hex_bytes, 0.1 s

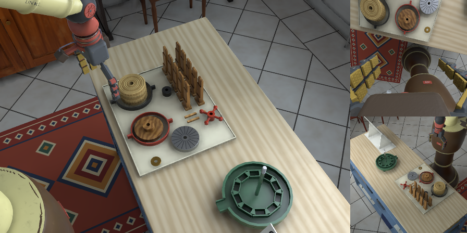R -248 795 703, 0 100 0, 62 0 -78, 132. Base. Camera 1163, -4 81 59, 100 5 0

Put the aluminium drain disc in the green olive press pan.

8107DE8098008008000008DD86D800
